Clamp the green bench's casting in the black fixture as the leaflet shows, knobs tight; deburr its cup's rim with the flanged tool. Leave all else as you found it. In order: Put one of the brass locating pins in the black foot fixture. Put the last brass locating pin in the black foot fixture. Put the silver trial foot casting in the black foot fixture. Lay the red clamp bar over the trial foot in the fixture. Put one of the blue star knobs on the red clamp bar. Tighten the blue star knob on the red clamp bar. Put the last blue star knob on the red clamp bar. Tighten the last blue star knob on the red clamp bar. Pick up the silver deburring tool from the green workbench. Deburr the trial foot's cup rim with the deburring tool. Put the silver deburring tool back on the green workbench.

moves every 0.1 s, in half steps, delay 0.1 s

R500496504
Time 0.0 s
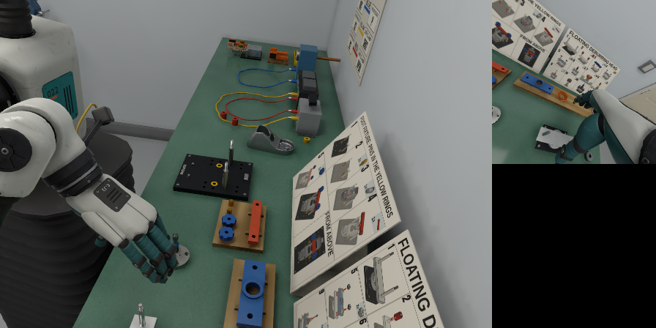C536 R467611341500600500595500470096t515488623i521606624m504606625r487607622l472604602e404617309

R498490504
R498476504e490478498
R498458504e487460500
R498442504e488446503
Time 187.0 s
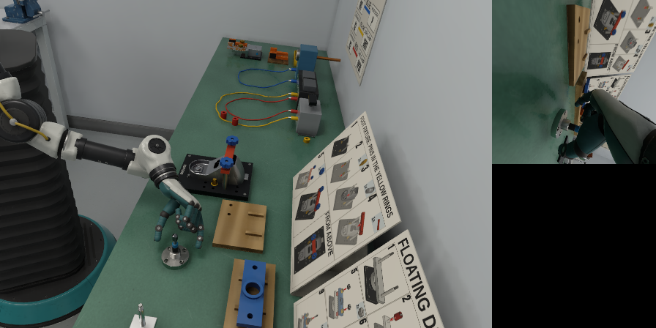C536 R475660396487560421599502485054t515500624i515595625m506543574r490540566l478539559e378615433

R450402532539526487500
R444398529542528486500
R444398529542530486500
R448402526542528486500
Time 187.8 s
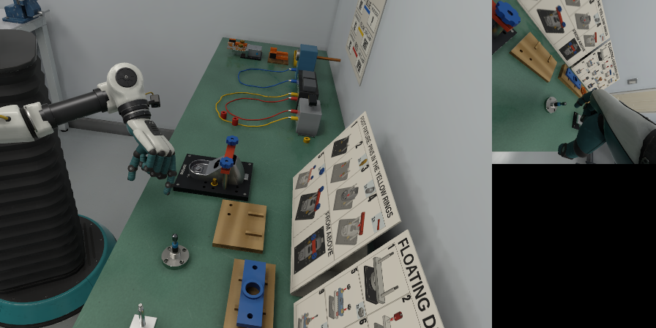C536 R457629407481590461590500457054t515500624i515593625m506543574r490540566l478539559e371600405

hold
hold
hold
hold
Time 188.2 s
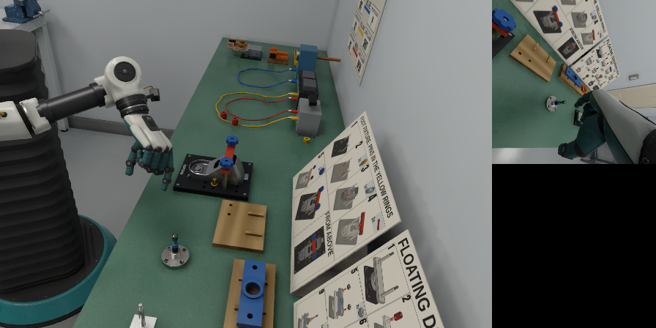C536 R457629408480591462590501455054t515500624i515593625m506543574r490540566l478539559e372600405

hold
hold
hold
hold
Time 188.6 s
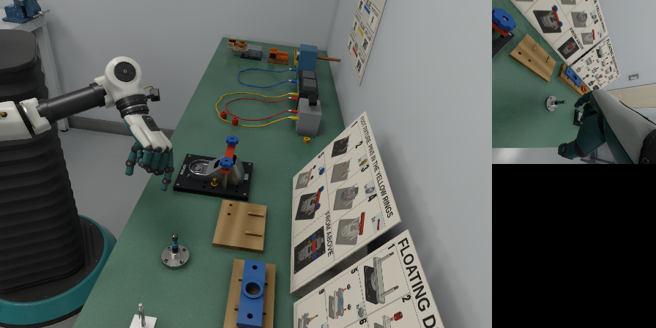C536 R457629407480591462590501455054t515500624i515593625m506543574r490540566l478539559e372600405

hold
hold
hold
hold
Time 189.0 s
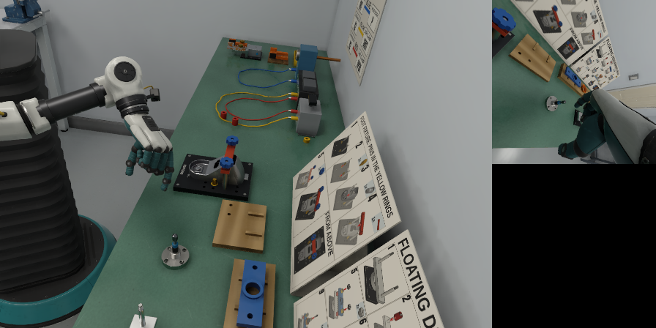C536 R457629407480591462590501455054t515500624i515593625m506543574r490540566l478539559e372600405

done
